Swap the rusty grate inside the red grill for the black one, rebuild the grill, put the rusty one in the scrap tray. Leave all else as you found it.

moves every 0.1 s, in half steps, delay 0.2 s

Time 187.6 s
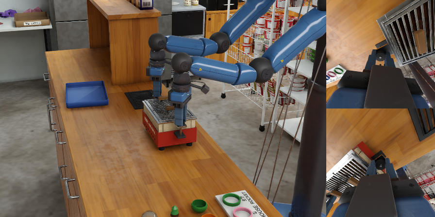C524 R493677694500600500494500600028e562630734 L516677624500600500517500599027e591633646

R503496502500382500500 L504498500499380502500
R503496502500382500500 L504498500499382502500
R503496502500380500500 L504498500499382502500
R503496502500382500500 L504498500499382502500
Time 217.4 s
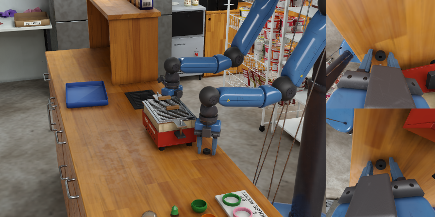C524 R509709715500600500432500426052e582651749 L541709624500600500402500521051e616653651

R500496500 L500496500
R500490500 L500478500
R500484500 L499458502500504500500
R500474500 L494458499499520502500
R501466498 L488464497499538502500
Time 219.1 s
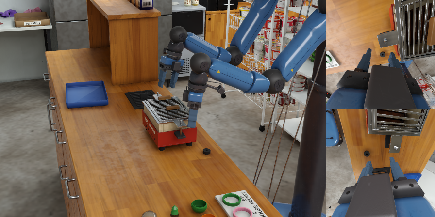C524 R502671707477597488417475451052e579649746 L525675621489599496521506597052e603644648

R472490460510516476500 L472472509495576488500
R476500462511514474500 L475488515501572479500
R481512473511512478500 L481504517501564482500
R488520481506512485500 L490518513503554488500
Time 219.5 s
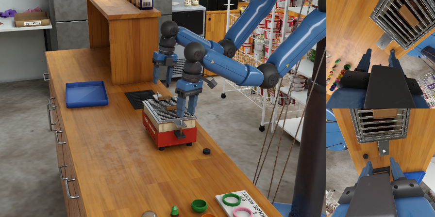C524 R497666699488599494409487462052e568638738 L519667621490599497574509567052e595637646

R496520491501508494500 L500520507501536494500
R501516498500504500500 L502514504500518500500
R503510502 L503510502
R503504499
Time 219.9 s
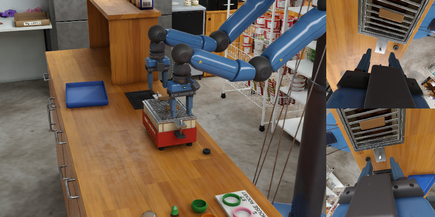C524 R493669694500600500405500469052e561628733 L516669624500600500594500533052e590631646

L500502500500500500500
hold
hold
L500498500
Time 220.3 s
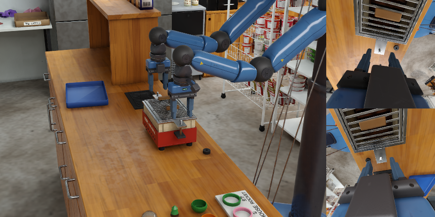C524 R494671694500600500405500470052e562629733 L516671624500600500595500530052e590632646

R502502501 L500500500
R501516503 L501516498
R499532502 L501532498
R497538501 L498538499
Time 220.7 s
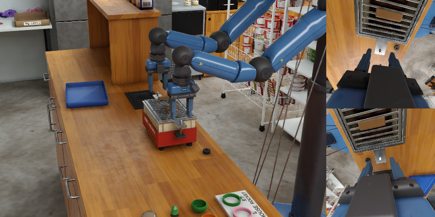C524 R493671694500600500405500470052e562629733 L516671624500600500595500530052e590632646

R498536499 L497534501
R500522500 L500522500
hold
hold
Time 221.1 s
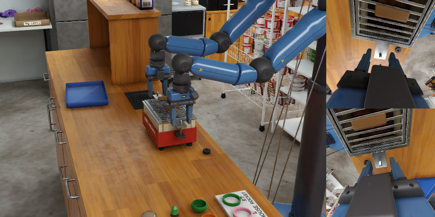C524 R493679694500600500405500470052e562630734 L516678624500600500595500530052e591633646

hold
R500498500500500500460 L502500501500500500460
R500500500500500500460 L500500500500500500460
R500500500500500500460 L500500500500500500460
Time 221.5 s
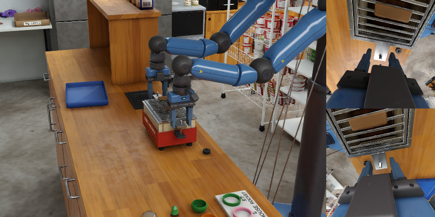C524 R493680694500600500405500470052e562630734 L516679623500600500595500530052e591633646

L500498500500500500460
R500498500500500500460 L500498500500500500490
R500498500500500500464 L502498501500500500490
R500496500 L502496501500500500490
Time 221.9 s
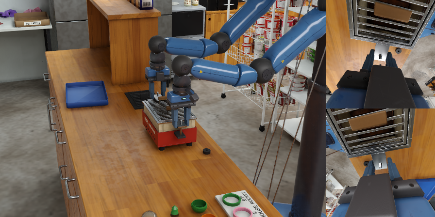C524 R493680694500600500405500470036e562630734 L516680623500600500595500530036e591633647

R500482500 L500482500
R500468500 L500468500
R503456499 L503456499
R505454499 L507456500
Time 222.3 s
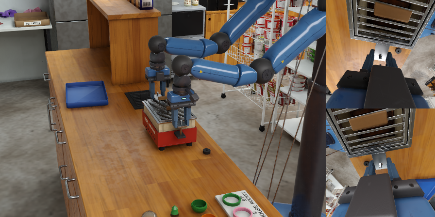C524 R493679694500600500405500470036e562630734 L516679623500600500595500530036e591633647

R516466493 L516466493
R525480489 L523480488
R518486492 L518486492
R508488498
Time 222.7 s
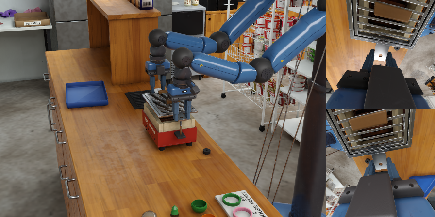C524 R494672694500600500405500470036e562629733 L517672623500600500595500530036e591633646

hold
hold
hold
hold
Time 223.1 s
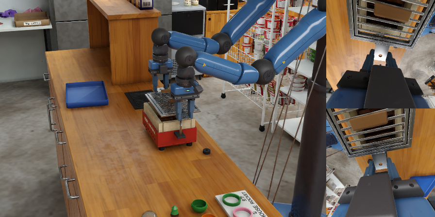C524 R496671692500600500405500470036e564630732 L519671621500600500595500530036e592634645

hold
R506490501 L505490503
hold
hold
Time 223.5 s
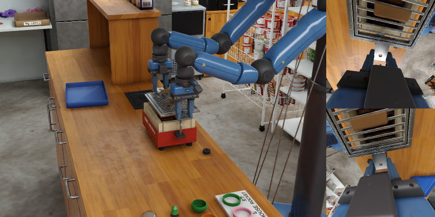C524 R496671692500600500405500470036e563630732 L518671622500600500595500530036e592634645

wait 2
B502502501
B506506503
B511510505
B515514507
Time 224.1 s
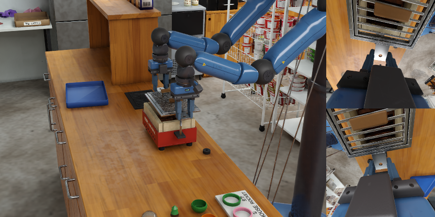C524 R496671692500600500405500470036e563630732 L519671621500600500595500530036e592634645

B519518509
B522521511
B524523512
B526525513
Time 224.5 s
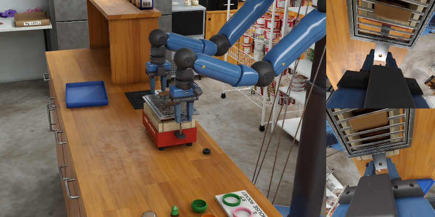C524 R492671680500600500405500468036e558630719 L516670609500600500595500532036e589634633

B527526513
B527526514
B527526514
B527526513
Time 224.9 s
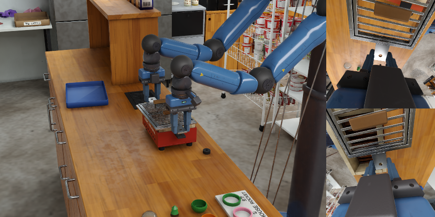C524 R487671658500600500407500464036e550630700 L513671589500600500593500536036e585634615

B526525512
B524523512
B522521511
B519518509
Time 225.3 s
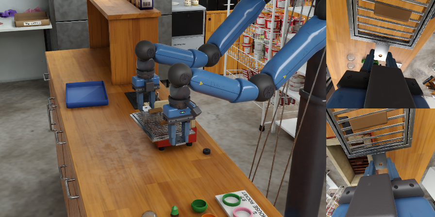C524 R482671639500600500408500461036e545630686 L511671571500600500592500539036e582634603

B514514507
B510510505
B506506503
hold
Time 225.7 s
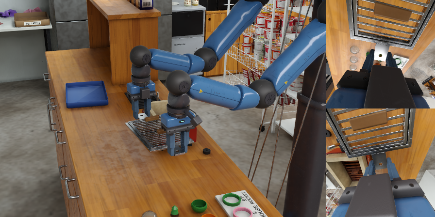C524 R479671624500600500409500458036e541630673 L510671556500600500591500542036e581634590

hold
hold
hold
hold
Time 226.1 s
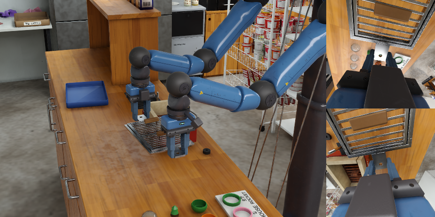C524 R479671621500600500410500457036e540630670 L510671554500600500590500543036e580634588

hold
R502510497 L502510497
R502528497 L502528497
R503548499 L504548500
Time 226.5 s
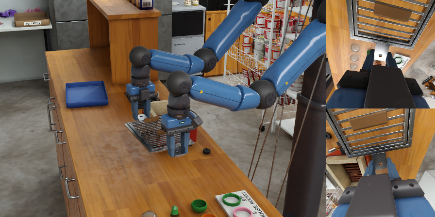C524 R479671622500600500410500457036e540630670 L510671554500600500590500543036e580634588

R503562502 L503560502
R503570502 L503570502
R503572502 L503572502
R502570501 L502572501
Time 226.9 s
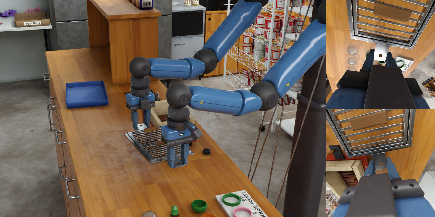C524 R479682621500600500410500457036e541632671 L510682553500600500590500543036e582636588

R503570502 L502570501
R503562502 L503562502
R503552502 L503552502
R502534501 L501534503
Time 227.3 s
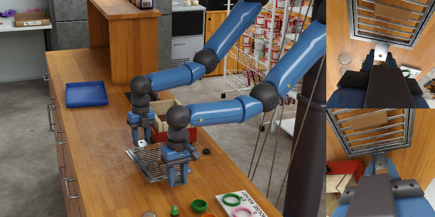C524 R479699621500600500410500457036e541632671 L510699553500600500590500543036e583636589

R502520501 L502518501
R502504501 L502504501
R503496502 L503496502
hold
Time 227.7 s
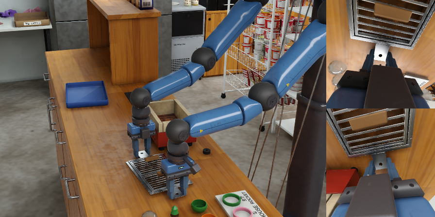C524 R479710621500600500409500457036e539629669 L510709553500600500590500543036e581635588

hold
R503500502500500500510 L503498502500500500510
hold
hold
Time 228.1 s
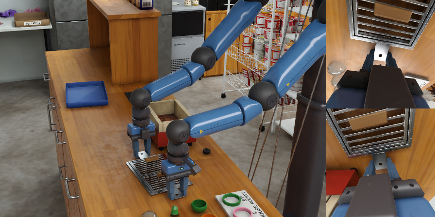C524 R479710621500600500410500457036e539628669 L510710554500600500590500543036e581635588

hold
hold
hold
R500498500 L500498500
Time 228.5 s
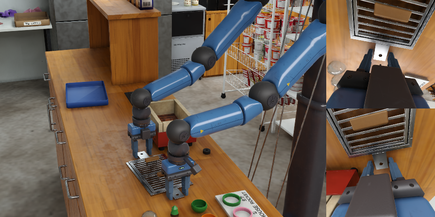C524 R479710621500600500410500457046e539628669 L511709554500600500590500543046e581635588

R500486500 L499484502
R499472502500502500500 L500468504500498500500
R498464511498510503500 L494460518498490503500
R498458520497520505500 L490454533499480506500
R497446533496532507500 L484438551499468509500
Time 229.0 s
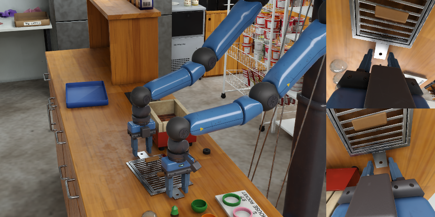C524 R479706621500600500409500459046e541632671 L510705554499600500590501544046e583637590

R494432541496544511500 L476424565498460511500
R493426547493550512500 L474418571499458513500
R494424550491552511500 L475418574501458514500
R498426555488556512500 L478422576502456515500
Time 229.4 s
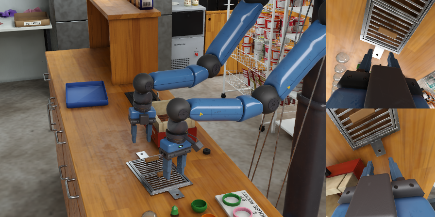C524 R478695627493600498402493480046e546639677 L507693564493600498578507562046e585641595

R504432560487558513500 L481428579502454515500
R511446572486558512500 L491444590505454515500
R520462579482558510500 L501458600507454516500
R529478585480558509500 L513476608507454516500
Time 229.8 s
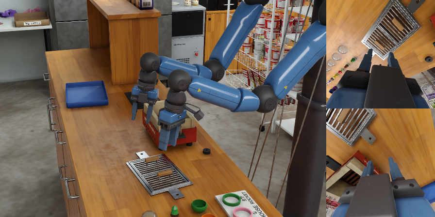C524 R478679639482598494404484522046e551647685 L502676581483598495552514584046e586644603

R535490586480554509500 L519490609507456516500
R536496584482552508500 L523498607509456517500
R537498583482550508500 L523498607509458517500
R535500581479550508500 L524498605511460516500
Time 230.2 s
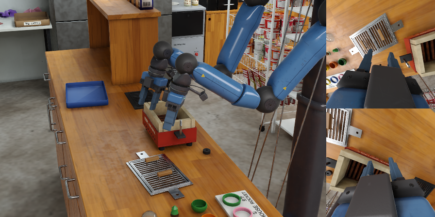C524 R484674657471595490423483562046e562656696 L504670604473596492519514597046e591649614

R536500580477548507500 L521500601511462516500
R531498569480540507500 L517504585510466515500
R525500556484532504500 L514510562509472512500
R515506537489522503500 L507522535507480509500
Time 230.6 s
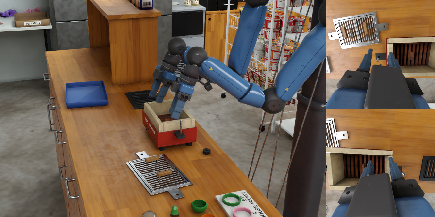C524 R492673675461591488453492588046e577662707 L509670627464593489487507599046e600654623

R508510518495512501500 L502528513504488505500
R503508507 L499520502503496502500
L498508499
R500500500500500500500
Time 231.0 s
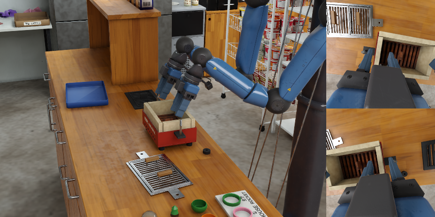C524 R496674684456589486470500595046e586664712 L511674636460591487471501596046e604656626

L500500500500500500500
hold
hold
hold
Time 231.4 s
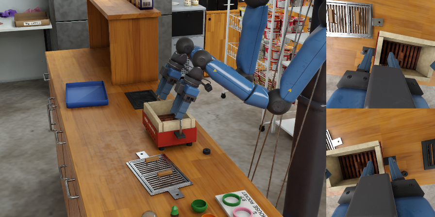C524 R496675684456589486470500595046e587664712 L511675636459591488470500596046e605656626

hold
R498500499 L499500497
R497502498
hold
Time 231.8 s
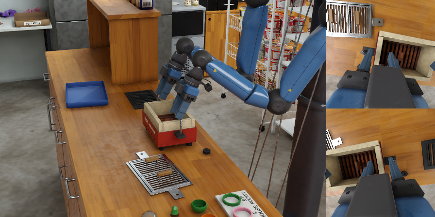C524 R496675684456589486470500595046e587664712 L511675636459591487470500596046e605656626

L500500500
hold
hold
R501508494500500500486 L500510496500498500486
R501518491 L502520492
